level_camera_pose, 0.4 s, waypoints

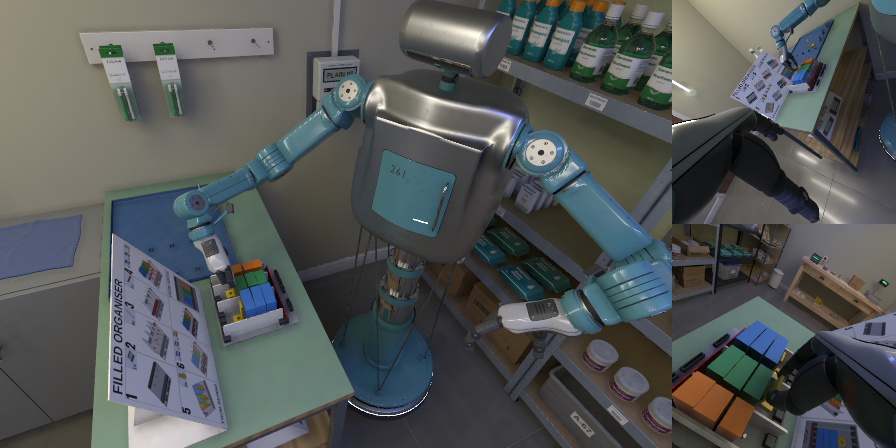R -237 753 663, 18 98 9, 39 1 -92, 11, tips 15 29 124, 16 64 125, 7 45 62. L 332 555 360, 0 100 0, 98 0 -17, 96, tips 15 12 123, 21 -106 124, 4 -106 125. Base. Camera 857, 4 63 77, 100 -6 0
R441688416518598509539501408011t500500500i500500500m500500500 L583639340500600500598500483096t500500500i500500500m500500500 B500500500

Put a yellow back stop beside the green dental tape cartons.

R441691416518598509539501408000t501514496i502487496
